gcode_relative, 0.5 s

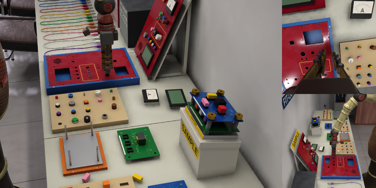R 564 227 913, 1 0 -100, 18 -98 0, 22. Base. Camera 736 -1279 1744, -2 84 -54, 100 3 1

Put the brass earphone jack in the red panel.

G91 G1 X25.8 Y-101.7 Z0.3 A0.0 B0.0 C0.0 S18.9
